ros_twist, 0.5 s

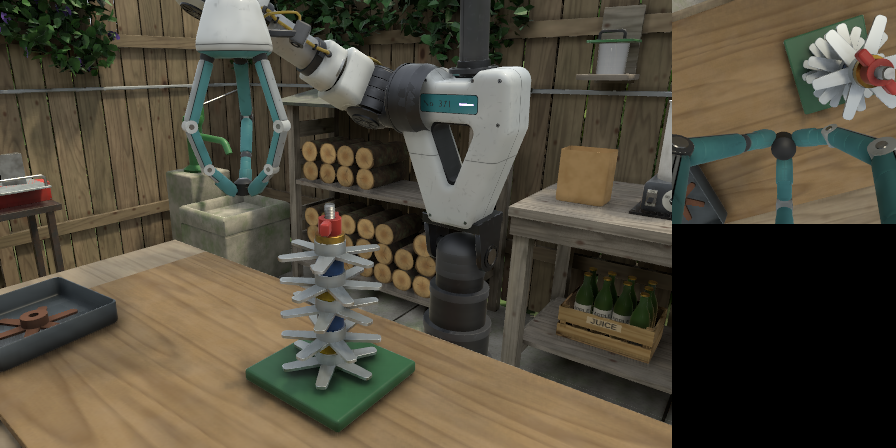R 541 20 245, 0 -1 -100, 68 73 0, 15, tips 0 -14 198, 12 7 198, -12 7 198. Base. Camera 873 512 376, -67 -68 -29, -71 70 -1

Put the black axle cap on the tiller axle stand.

twist: {linear: {x: -0.069, y: 0.171, z: 0.000}, angular: {x: 0.00, y: 0.00, z: 0.00}}
gripper: {position: 0.000}
thumb: {thumb_x: 0.000, thumb_y: 0.000, thumb_z: 0.000}
index: {index_x: 0.000, index_y: 0.000, index_z: 0.000}
middle: {middle_x: 0.000, middle_y: 0.000, middle_z: 0.000}
cmd_vel: {linear: {x: 0.000, y: 0.000}, angular: {z: 0.000}}
